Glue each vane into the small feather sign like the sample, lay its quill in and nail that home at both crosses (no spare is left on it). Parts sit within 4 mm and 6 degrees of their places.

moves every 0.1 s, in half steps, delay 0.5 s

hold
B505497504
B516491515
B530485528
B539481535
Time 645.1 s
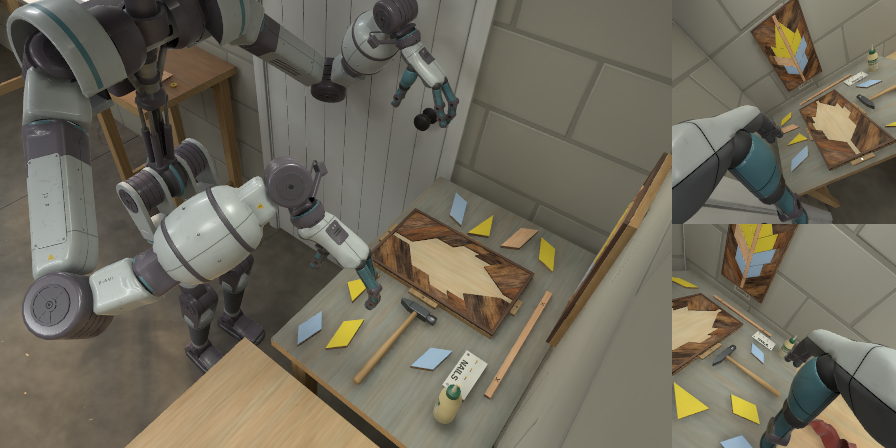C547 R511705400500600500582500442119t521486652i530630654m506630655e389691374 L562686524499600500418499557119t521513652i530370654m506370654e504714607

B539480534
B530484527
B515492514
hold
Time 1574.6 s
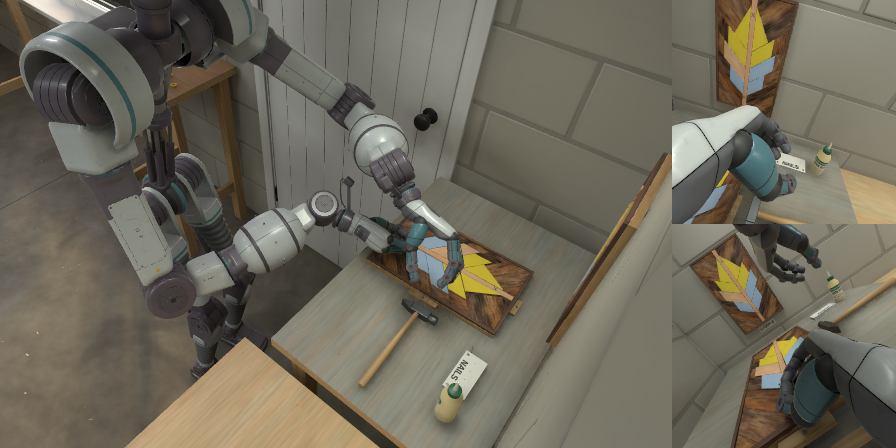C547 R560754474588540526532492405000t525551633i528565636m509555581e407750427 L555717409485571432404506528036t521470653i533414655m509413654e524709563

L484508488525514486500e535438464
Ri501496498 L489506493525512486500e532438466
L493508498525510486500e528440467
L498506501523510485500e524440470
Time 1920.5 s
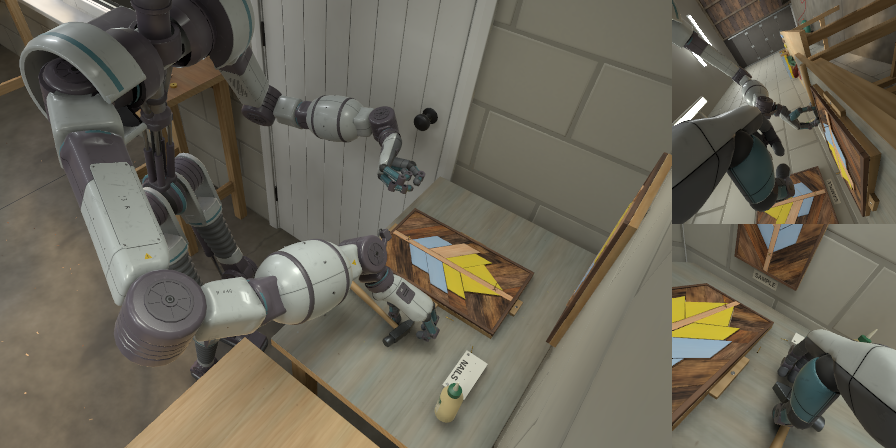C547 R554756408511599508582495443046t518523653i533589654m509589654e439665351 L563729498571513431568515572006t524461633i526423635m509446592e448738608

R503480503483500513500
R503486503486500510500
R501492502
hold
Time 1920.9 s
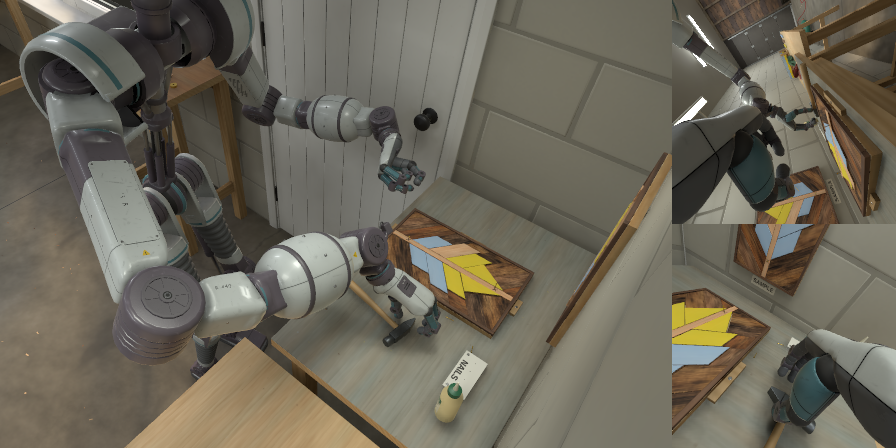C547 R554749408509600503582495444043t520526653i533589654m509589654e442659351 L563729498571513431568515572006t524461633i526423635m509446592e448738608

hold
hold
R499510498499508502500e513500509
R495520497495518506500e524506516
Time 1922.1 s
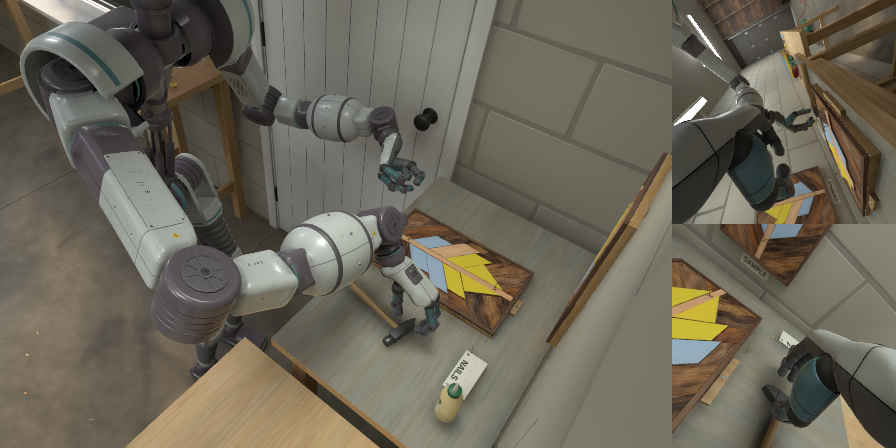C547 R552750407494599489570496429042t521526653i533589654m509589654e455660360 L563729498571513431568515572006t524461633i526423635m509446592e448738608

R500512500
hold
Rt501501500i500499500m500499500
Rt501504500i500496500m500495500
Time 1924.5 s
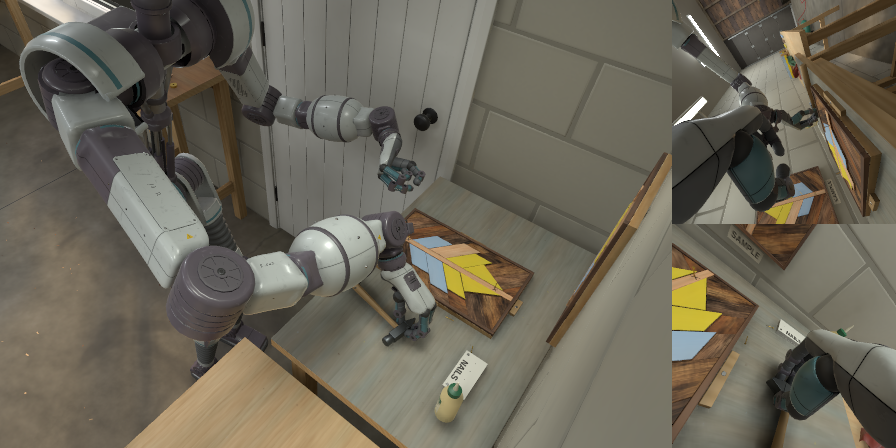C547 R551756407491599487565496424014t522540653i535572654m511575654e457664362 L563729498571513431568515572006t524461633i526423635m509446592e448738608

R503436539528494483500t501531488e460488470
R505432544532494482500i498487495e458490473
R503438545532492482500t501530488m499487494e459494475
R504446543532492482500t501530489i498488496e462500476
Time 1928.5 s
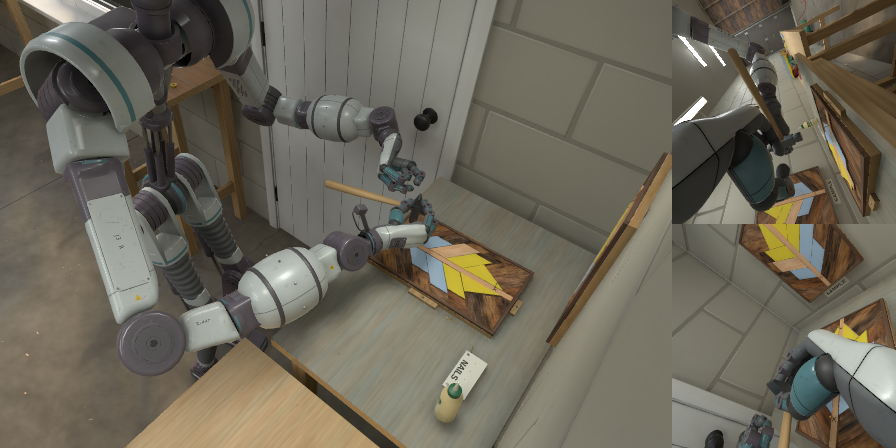C547 R560716470534513593592513464014t520539653i533572654m510576655e423705364 L563729498571513431568515572006t524461633i526423635m509446592e448738607

R500610500
R500710500
R496718501501500502500
R498614501
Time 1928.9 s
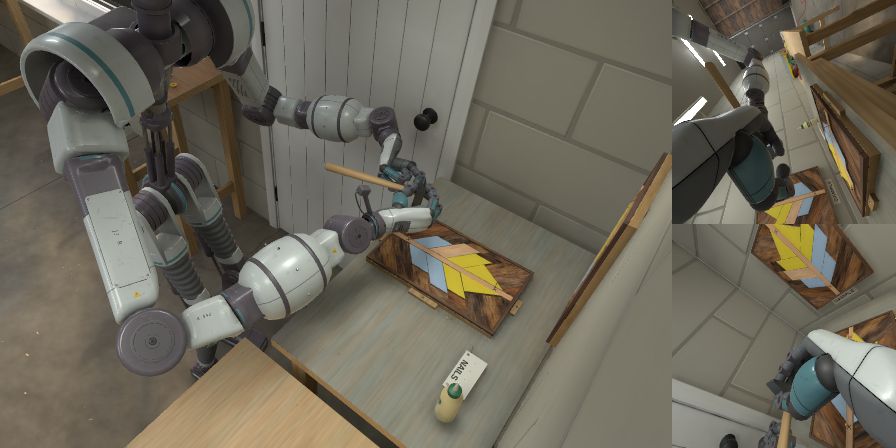C547 R560705470534513593592514464014t520539653i533572654m510576655e425699361 L563729498571513431568515572006t524461633i526423635m509446592e448738608

R499514498t499534487i497484494
R497446503t495535486i497482493m498483492
R501418502e508464471
R502448501t499536485m498481491e508476483
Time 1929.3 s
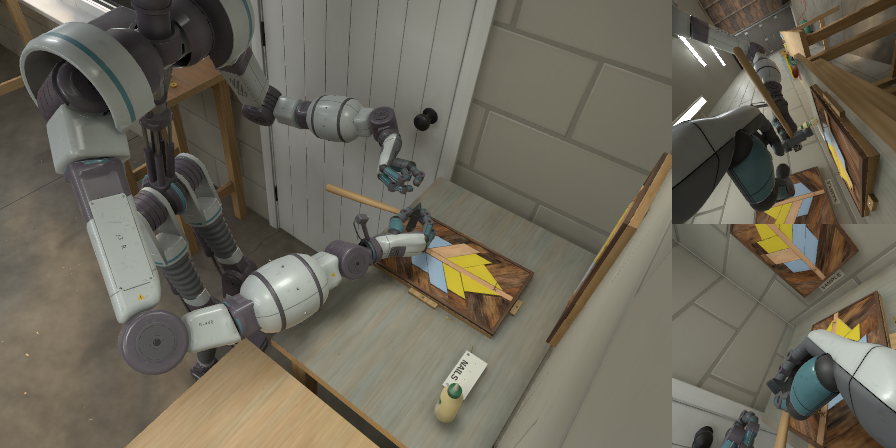C547 R560737470533512594593514465015t527538653i534573654m510575654e421714371 L563729498571514431568515572006t524461633i526423635m509446592e448738608

R498510501e501498502
R496530501t501536485e498510507
R502510499e499504504
R500506500e501502502
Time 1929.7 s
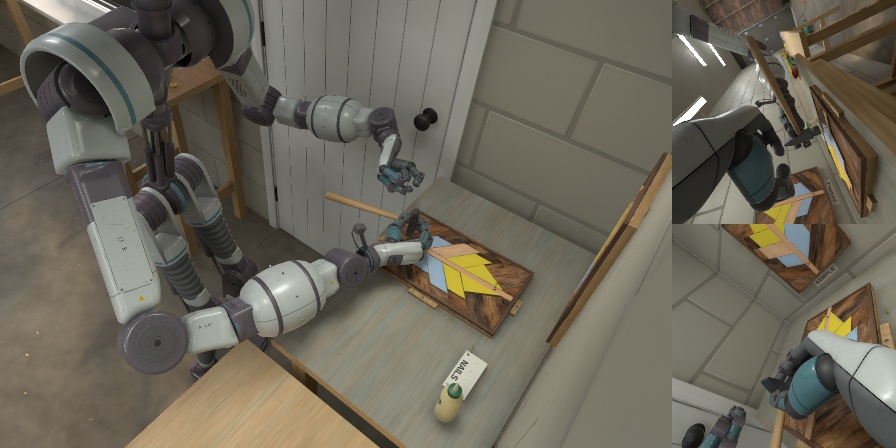C547 R560730470534513593592514464016t527538653i534573654m510576655e421711368 L563729498571513431568515572006t524461633i526423635m509446592e448738608

hold
hold
Rt502537485m497479491
hold
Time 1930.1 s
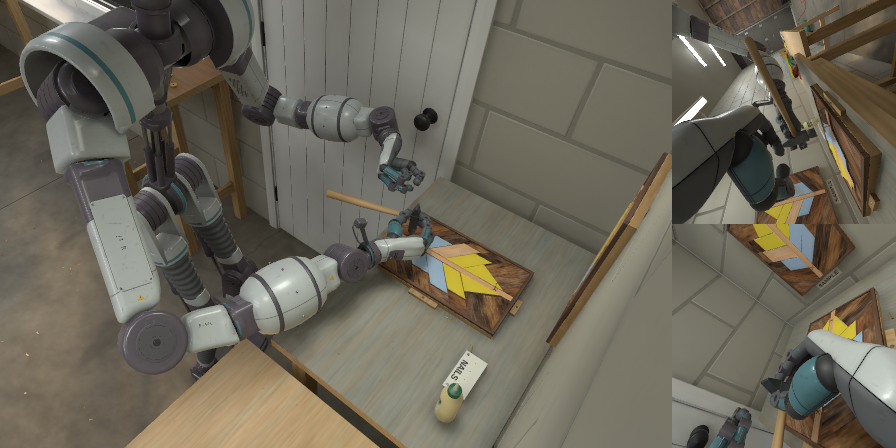C547 R560733470534513593592514464016t528538653i534573654m510576655e421712369 L563729498571513431568515572006t524461633i526423635m509446592e448738608

R500490500e503494495
R500470500e505484488
R500454500t503536485m501482491e508478483
R500454500e508476483
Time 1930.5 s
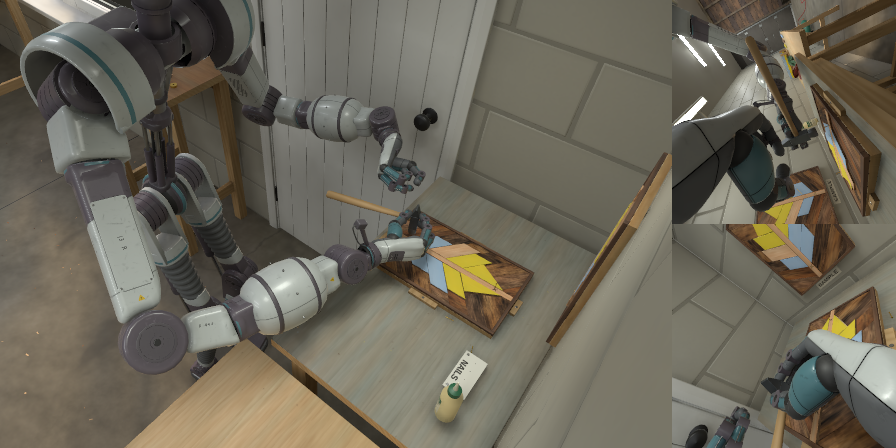C547 R560733470534513593592514464016t528538653i534573654m509576655e421712369 L563729498571513431568515572006t524461633i526423635m509446592e448738608

R498466501e505482488
Re502490493
Rt503535486
hold
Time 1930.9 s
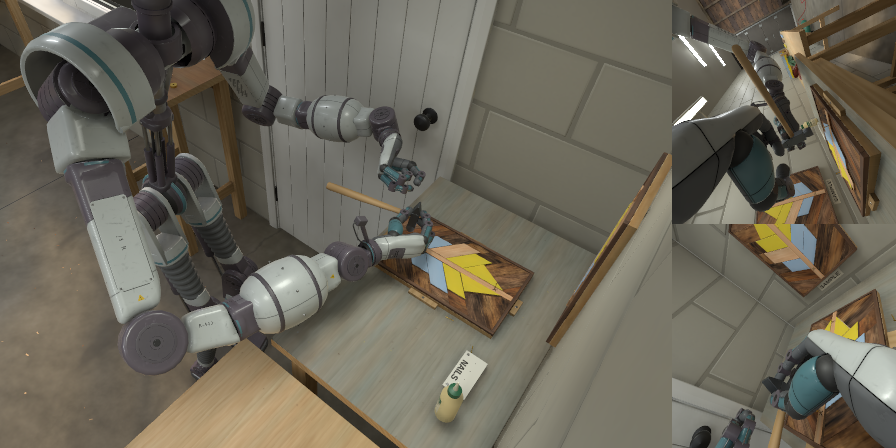C547 R560727470534513593592514464015t528538653i534573654m508574655e422710367 L563729498571513431568515572006t524461633i526423635m509446592e448738608

hold
hold
R498482492495502504500t504535486i496484494m498483492e508474483
R497466482490502507500
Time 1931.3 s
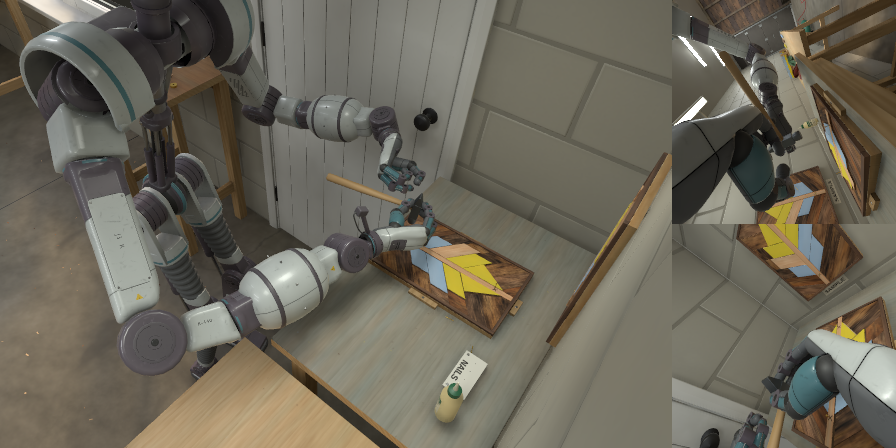C547 R560723470534514593592514464015t529538653i534573654m510574655e422708366 L563729498571513431568515572006t524461633i526423635m509446592e448738608

R497462468481502512500
R496478457472500517500
R496482451468500518500
R495484449468502518500
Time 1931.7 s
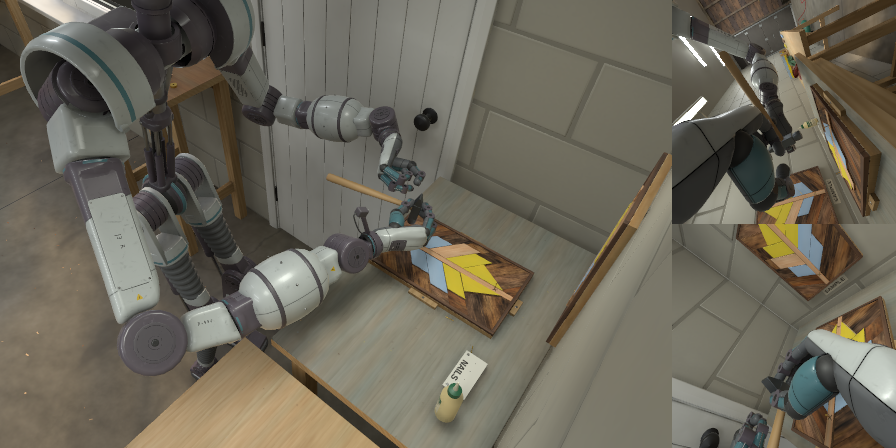C547 R560722470534515593592514464015t529538653i534573654m510574655e422706365 L563729498571513431568515572006t524461633i526423635m509446592e448738608

R493486450466502518500
R494488452466502518500e524396470
R494492452466502518500t504535486e525404478
R495498454466502520500e523416487
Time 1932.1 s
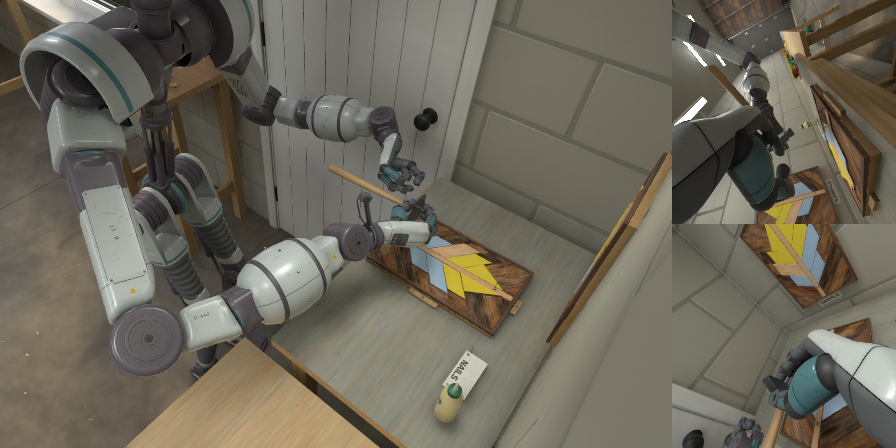C547 R559717461533535588590515460015t530538653i533574655m510573654e427686354 L563729498571513431568515572006t524461633i526423635m509446592e448738607

R495498454468502520500e525424493
R497500455468500518500t503534486m498487493e524432497
R495508456466500518500e527444500
R497510455466502518500e529450506
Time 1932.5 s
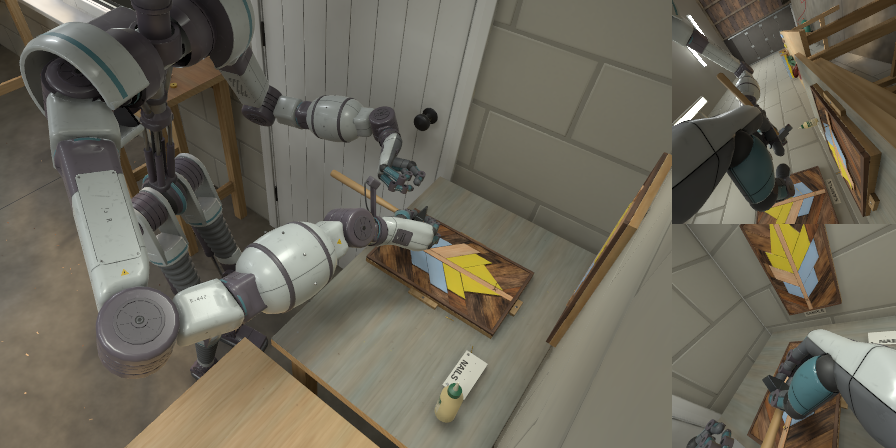C547 R558716450530559575587515453015t531538653i533574655m510572654e431666348 L563729498571513431568515572006t524461633i526423635m509446592e448738608

R497518455466502520500e529458508
R497522455468502518500t501535486e531464512
R497528455468502518500e534470515
R497530455466502518500e536474516
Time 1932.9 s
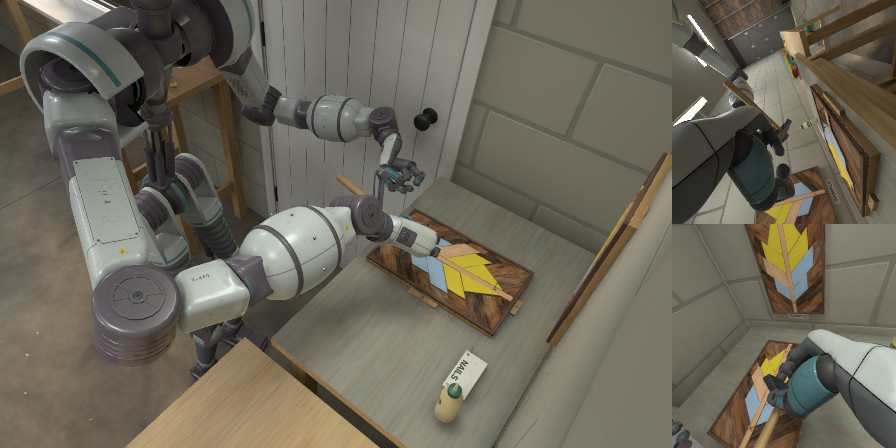C547 R556718439522578558585514449014t532538653i532574655m509571653e436653347 L563729498571513431568515572006t524461633i526423635m509446592e448738608

R498532457466502518500e539480520
R498538459468504518500e542486523
R500542456468504518500e543490525
R500546456466502518500t500534487m499489495e544494529
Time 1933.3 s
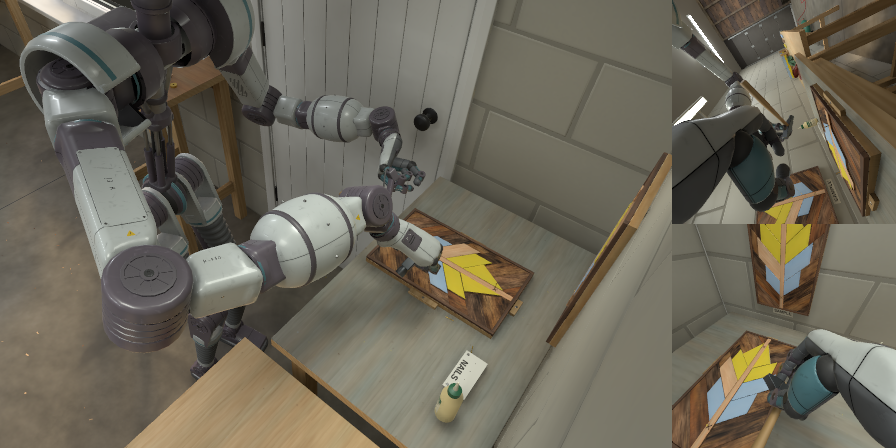C547 R555723428512592537582511444014t533538653i532574655m508571653e441645349 L563729498571513431568515572006t524461633i526423635m509446592e448738608

R498550457466502518500e545500531
R498548459470502517500e545502531
R499540469475502514500
R500532479482500510500t499533487m500491495
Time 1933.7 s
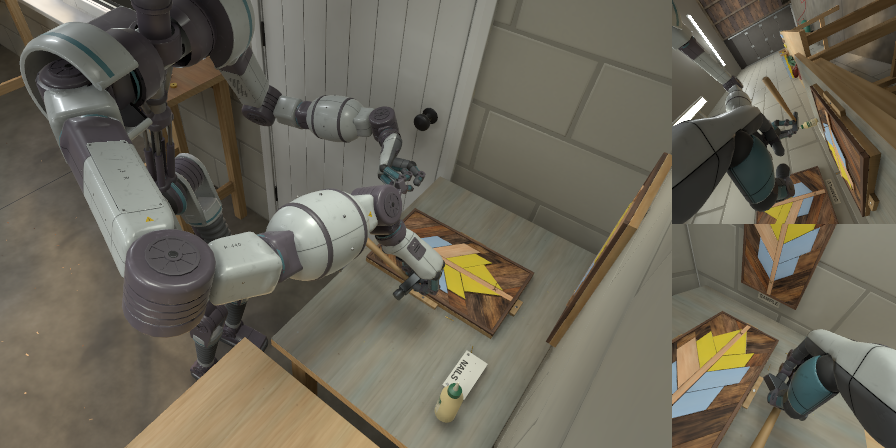C547 R554732418501599513579507439013t533538653i532574655m508570653e449642353 L563729498571513431568515572006t524461633i526423635m509446592e448738608

R500534487489500505500t498532488m500491496
R497542497
R498544501i499484494e509524510
R501538502e507518508
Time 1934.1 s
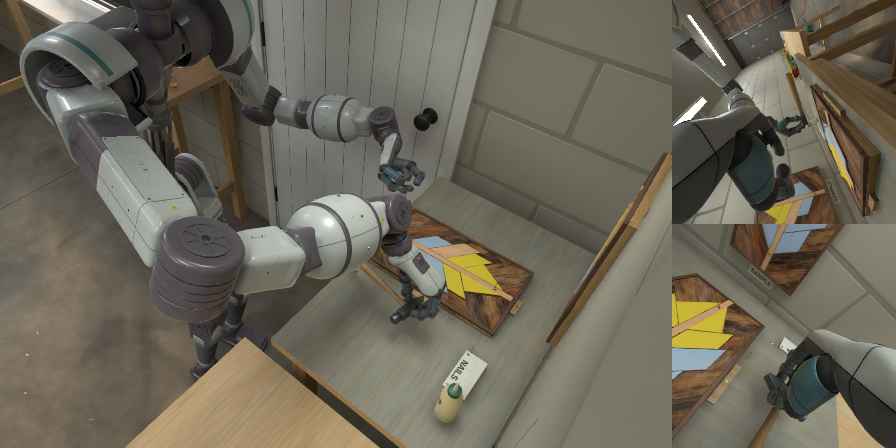C547 R553742408489599491578502437013t533538653i532574655m508570653e458643359 L563729498571513431568515572006t524461633i526423635m509446592e448738608

R501528502t497531488e504514507
R501518502e503510503
R500512500e501508502
R498512501t497530489m500491495e501508502
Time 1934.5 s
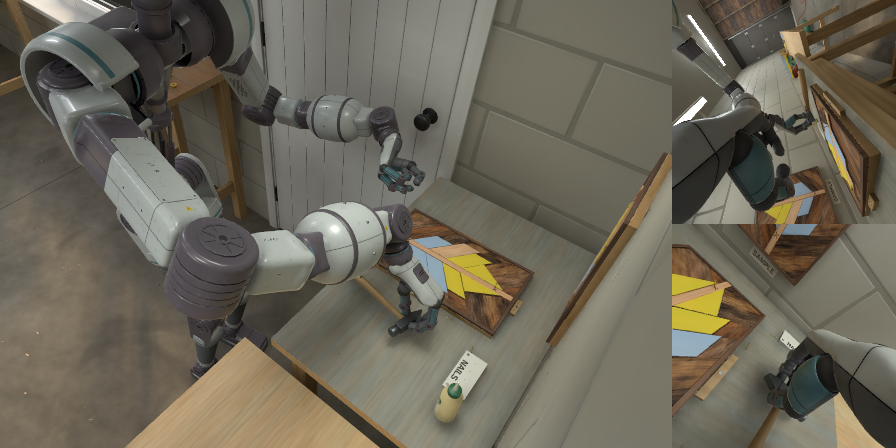C547 R553750406487598485577501437013t533538653i533574655m508570653e460647361 L563729498571513431568515572006t524461633i526423635m509446592e448738608

R500506500e501504502
Re501502502
Rm499490495
hold
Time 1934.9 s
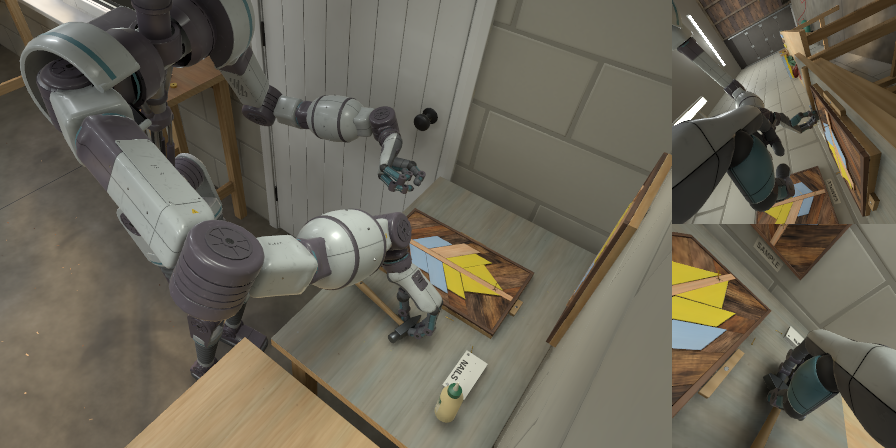C547 R553755406487598486577501437014t533539653i534575655m508571654e461650362 L563729498571513431568515572006t524461633i526423635m509446592e448738608

hold
R500504500t497531488m499489494
R500508500t497524492i498487496m500492496
Rt499508498i499496499m500497499
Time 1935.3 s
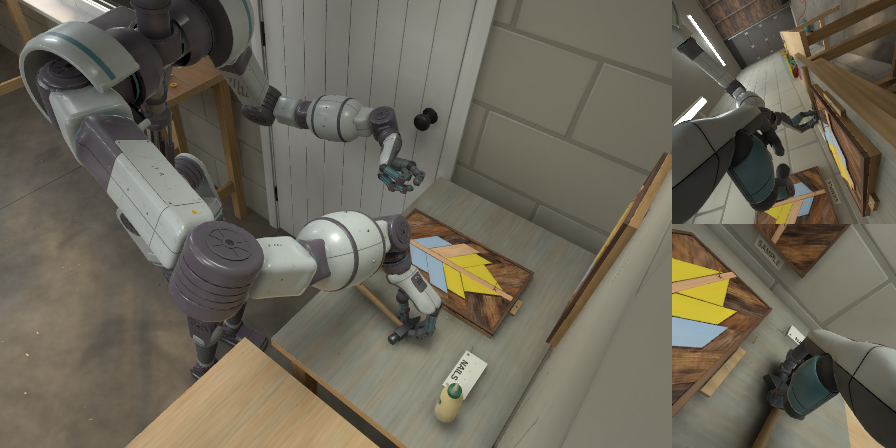C547 R553756406487598486577501437014t533539653i534575655m509571654e461650363 L563729498571513431568515572006t524461633i526423635m509446592e448738607

Rt500499500i500501500m500501500
hold
Ri500502500m500501500
Rt500501500m500501500
Rt500499500i501505501m500503500
Rt496495500i501509501m500509500
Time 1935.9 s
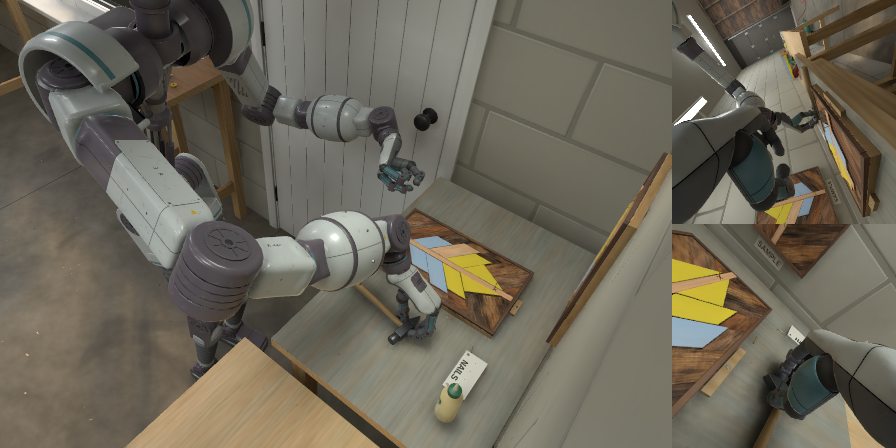C547 R553756406488598486577501437016t533537653i533575655m509572654e461650363 L563729498571513431568515572006t524461633i526423635m509446592e448738607

Rt492490499i501514500m500512500
Rt488486499i501519500m500513500
Rt488488499i501519501
Rt490491499i500516501
Rt493495500
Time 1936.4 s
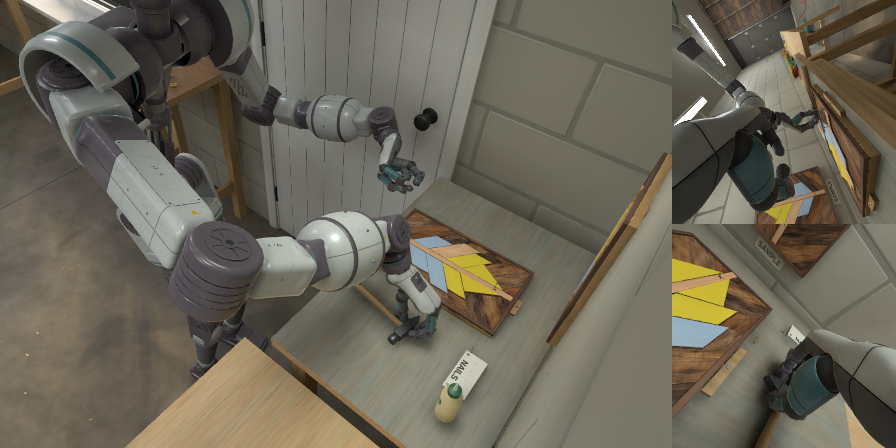C547 R553756406488598486578501437021t532535653i533576654m509577654e461650363 L563729498571513431568515572006t524461633i526423635m509446592e448738608

Rt496498500
Rt498500500i501504501
Rt500502500
Rt501503501i501502502
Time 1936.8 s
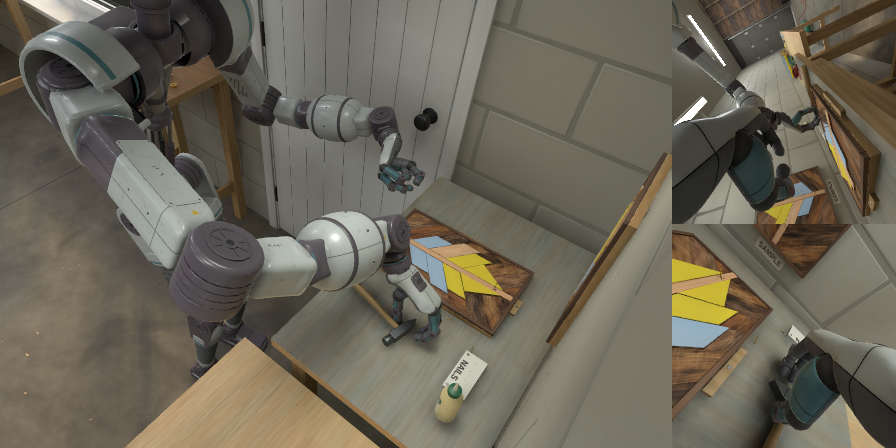C547 R554756406488598486578500437048t520522652i533592654m509589654e461650363 L563729498571513431568515572006t524461633i526423635m509446592e448738608

Rt503504501i501501502
Rt504505500i501500501
Rt504504500i501499501
R498498499
R498480499i500499500
